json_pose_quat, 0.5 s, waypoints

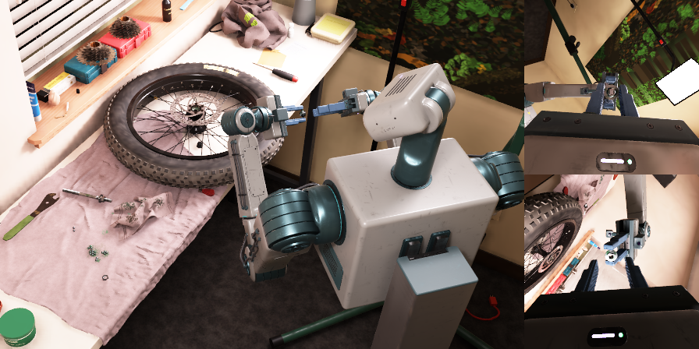R 576 -31 253, 4 100 -7, -68 7 73, 44. L 579 27 250, 29 -91 -28, 73 2 69, 24. Camera -786 614 1435, 68 -25 -69, -29 -96 5
{"right": {"position": [0.576, -0.031, 0.253], "rotation": [0.265, -0.257, 0.683, 0.630], "gripper": 0.044}, "left": {"position": [0.579, 0.027, 0.250], "rotation": [0.582, 0.686, 0.414, -0.137], "gripper": 0.024}}

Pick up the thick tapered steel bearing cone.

{"right": {"position": [0.579, 0.011, 0.251], "rotation": [0.262, -0.259, 0.682, 0.631]}, "left": {"position": [0.579, 0.028, 0.250], "gripper": 0.000}}
